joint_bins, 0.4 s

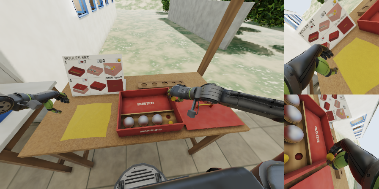R joints 76 80 -87 130 48 -40 16, 448 -261 129, 38 -14 -92, 69 71 17, 23, tips 15 26 124, 21 64 126, 4 65 125, -13 58 121, -28 61 109. L joints 83 85 -85 114 77 -46 18, 468 356 154, 10 -5 -99, -95 28 -11, 46, tips 15 -17 124, 21 -77 126, 4 -77 125, -12 -78 122, -28 -80 109. Torso joints 391. Base. Head -9 46. Camera 101 -12 561, 68 -11 -72, -16 -99 0

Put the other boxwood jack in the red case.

109 145 119 162 95 147 116 23 128 127 129 128 128 128 128 128 128 128 128 128 128 128 128 128 128 128 128 128 128 128 120 128 128 128 128 128 128 128 128 128 128 128 128 128 128 128 128 128 128 128 128 128
